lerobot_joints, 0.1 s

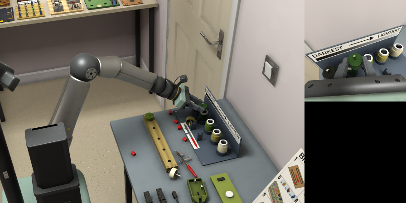R joints 67 22 -5 107 -93 30 115, 137 -637 112, -27 -82 -51, -95 31 1, 36. Torso joints 336. Base. Camera -1084 -27 1241, 74 -24 -63, -30 -95 1
{"j1.pos": 66.9, "j2.pos": 22.2, "j3.pos": -4.9, "j4.pos": 107.0, "j5.pos": -92.8, "j6.pos": 30.0, "j7.pos": 115.4, "grip.pos": 32, "t1.pos": 335.9, "forward.pos": 0.0, "left.pos": 0.0, "turn_left.pos": 0.0}

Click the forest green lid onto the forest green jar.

{"j1.pos": 67.6, "j2.pos": 23.8, "j3.pos": -5.4, "j4.pos": 108.1, "j5.pos": -112.9, "j6.pos": 26.7, "j7.pos": 131.0, "grip.pos": 29, "t1.pos": 335.9, "forward.pos": -0.1, "left.pos": 0.0, "turn_left.pos": 0.0}
